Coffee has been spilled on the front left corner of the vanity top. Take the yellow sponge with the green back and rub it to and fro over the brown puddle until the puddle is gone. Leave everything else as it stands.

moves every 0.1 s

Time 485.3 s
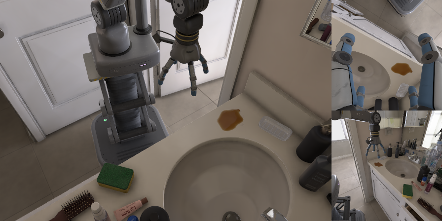C550 R514626390500600499594501534126t500427623i572500623m500572623r428500623e473568444

R498499501t500501500i499500500m500499500r501500500
R497500499500501499500t500505500i495500500m500495500r505500500
R495501496500503498500
R490503491500506497500t500504500i496500500m500496500r504500500
R485507486499508498500t500503500i496500500m500496500r504500500
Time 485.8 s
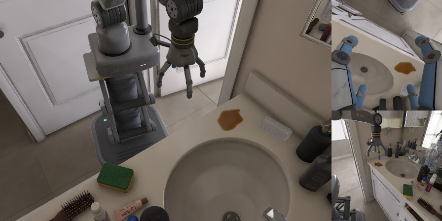C550 R512628387502600499596498528120t500433623i567500624m500567624r433500624e471568443

R480510479499508498500t500503500i496500500m500496500r504500500
R475514473499509498500t500503500
R470516468499509498500t500502501i495500501m500495501r505500501
R468518466498509498500t500511502i483500502m500483502r517500502
R467519465498509498500t500503501i495500501m500495501r505500501
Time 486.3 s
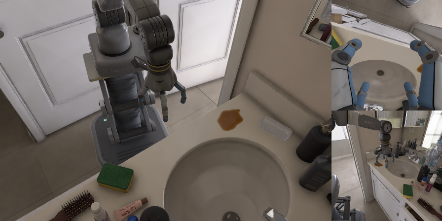C550 R497637370506600496599495511100t500441625i555500625m500555625r445500625e467572435

R466519464498509498500t500509500i487500500m500487500r513500500
R467518464498509498500t500495498i510500498m500510498r490500498
R467519464498509498500t500494498
R467519464497509498500
R467519464497509498500
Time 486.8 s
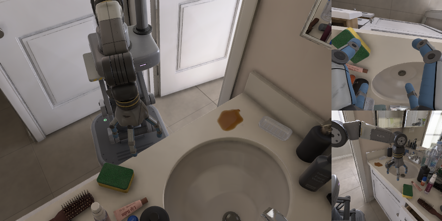C550 R479648350509599492599491495112t500437623i562500624m500562624r438500624e460583422

R469518466497509498500
R472516469497509498500
R476513475498509498500
R481511481498509499500
R486507488498508499500
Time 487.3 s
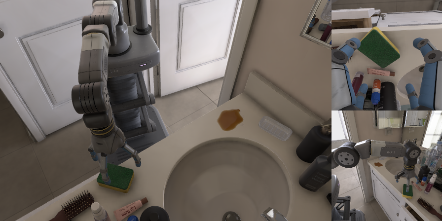C550 R466656336510599487597487478113t500437623i563500623m500563623r437500623e454603411

R491504495499506499500
R495501499499503500500
hold
R499499501500501500500
hold
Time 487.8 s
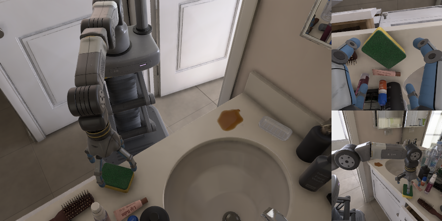C550 R464657334510598486596487474113t500437623i563500623m500563623r437500623e453605411

R500499501
hold
hold
R499501501
R499505500
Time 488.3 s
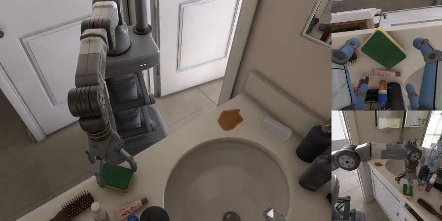C550 R464658334510598486595487473113t500437623i563500623m500563623r437500623e453605411

R499513499
R499521497
R499526497
R499526498t500501500i499500500m500499500r501500500
R499520500500500499500t500513500i488500500m500488500r512500500
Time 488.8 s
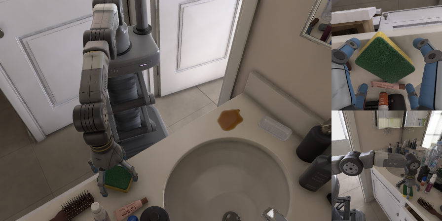C550 R464671333510598486596486474111t500438623i562500623m500562623r438500623e453613409

R499513501
R499507501i489500500m500489500r511500500
Rt500504500i489500500m500489500r511500500
Rt500504500i488500500m500488500r512500500
Rt500505500i488500500m500488500r512500500
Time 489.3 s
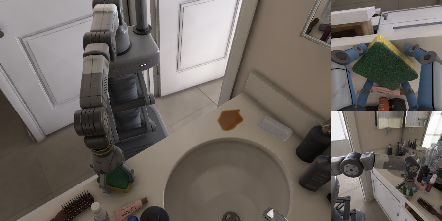C550 R464673333511598486595486474085t500449623i544500623m500547623r456500623e452614409

Rt500508500i488500500m500488500r512500500
Rt500510500i488500500m500488500r512500500
Rt500511500i494500500m500492500r505500500
Rt500498500i494500499m500501499r506500499
Rt500501500i497500499m500498499r503500499
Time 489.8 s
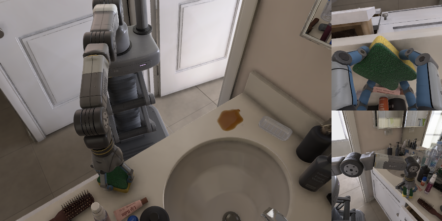C550 R464673333511598486595486474079t500452623i536500624m500545623r466500624e452614409

Rt500505500i491500498m500491499r508500498
Rt500511499i487500497m500485498r512500497
R499497501r512500497
R500493501i489500497
R501485502499499500500t500508499i490500497m500488498r510500497
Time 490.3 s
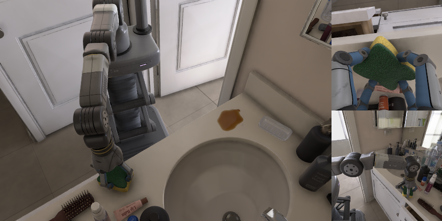C550 R464672333511598486595486474069t500457623i530500623m500539623r471500623e452614409

R504477504t500508499i490500497r510500497
R513476510500498500500t500508499
R525479517500497500500t500508499i490500497m500489498
R535487523500497500500r509500497
R541495527500497500500t500508499
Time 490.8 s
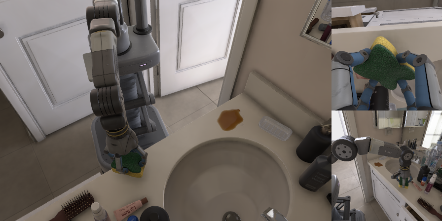C550 R477662340511598486597486478064t500459623i529500622m500537623r472500622e457597414

R543501528501496500500r510500497
R544502528501496500500i490500497m500489498
R544502528500497500500
R543503528500497500500
R543503528500496499500t500508499
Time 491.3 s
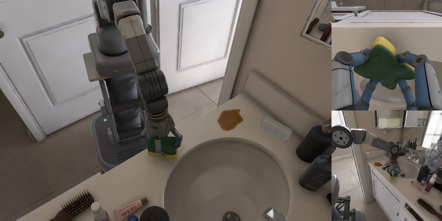C550 R502664355512598487598486485062t500460623i528500622m500536623r474500622e469587422

R543502528500496499500
R543502528500497500500
R543502527500497500500i490500498r509500498
R543503527501496500500m500489498
R542503528501496499500i490500497
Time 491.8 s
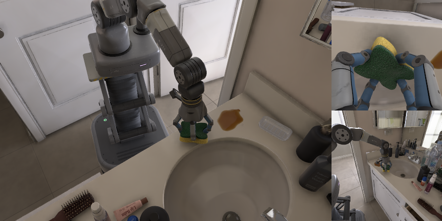C550 R527666370512598488599487492061t500461623i527500623m500535623r474500623e480587429

R540502526500497499500t500508499r510500497
R536501524500497500500i490500497
R530501520500496500500m500489498
R524501516500496499500i489500497r510500497
R516500511500497499500
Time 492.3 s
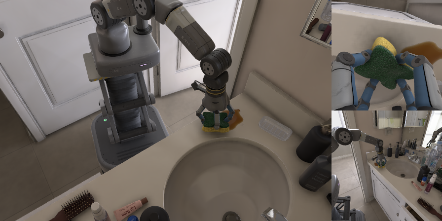C550 R545668381514598488599486498059t500462623i527500623m500534623r474500623e490591434

R509500507
R504499503500499499500t500508499
Rr510500496
R499498501500500500500
Ri489500496m500489497r511500496
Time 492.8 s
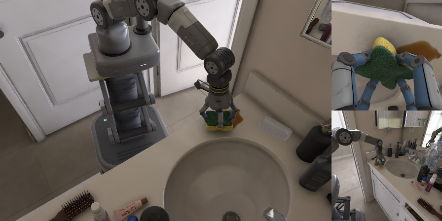C550 R547668382514598489599486499058t500463623i526500623m500534623r475500623e491592434

hold
R498499500
R498501500
R498503501m500489498
R498506502
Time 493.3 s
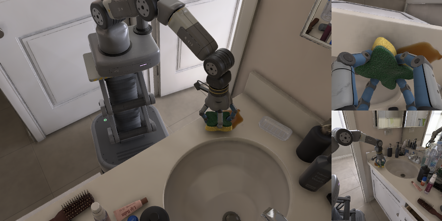C550 R546669383514598489599486499058t500463623i526500623m500534623r475500623e491592434

R498509502
R499511502t500508498
R499511502
R503507505
R508503510
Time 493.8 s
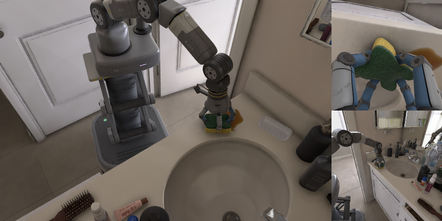C550 R547674384514598488599486499057t500463623i525500622m500534623r475500623e492594434

R516502517
R524501524
R528501527
R528501527
R522501523
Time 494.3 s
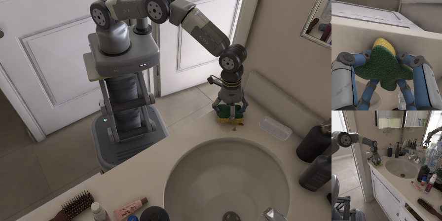C550 R561674396514598488599486499057t500463623i525500622m500534623r475500623e499597440

R515501516
R504501506
R492501497
R481500489
R471500482
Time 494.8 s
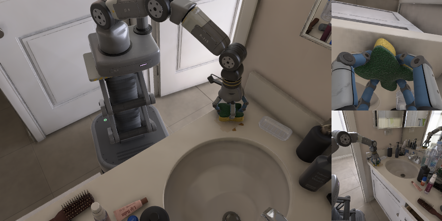C550 R558674395514598488599485499057t500464623i525500622m500534623r476500623e499596440

R467501478
R467501477
R472500481
R480501488
R494501496
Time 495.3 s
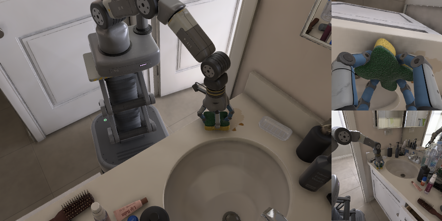C550 R546674386515598489599485499057t500464623i525500622m500534623r476500622e492591435

R506500503
R519500509
R531501513
R536501516
R536501516
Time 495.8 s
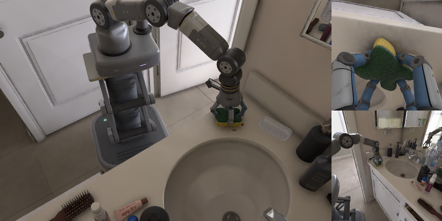C550 R559674391514598488599486499057t500464623i525500622m500534623r476500622e498599437

R529501514
R519501510
R506501503
R494500495
R482500487
